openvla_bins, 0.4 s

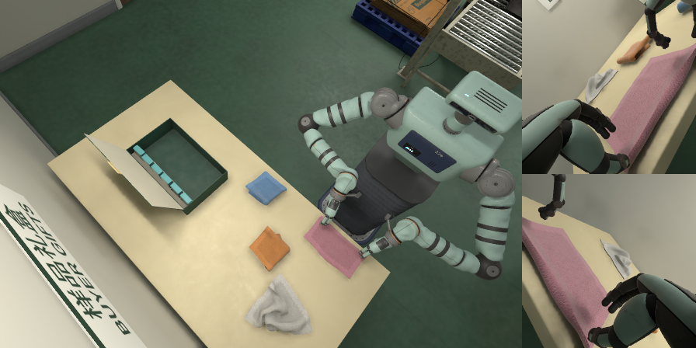R 274 189 1258, -17 54 82, -46 70 -55, 32, tips 13 17 105, 18 62 106, 3 62 106. L 426 314 1215, -22 49 84, 82 -38 44, 33, tips 12 -17 104, 18 -62 105, 4 -62 105. Base. Camera 1257, 7 -41 -91

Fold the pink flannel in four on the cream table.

121 138 118 141 111 85 130 128 125 128 128 131 128 128 131 128 122 122 125 129 155 166 138 128 132 128 128 124 128 128 124 128 128 128 128
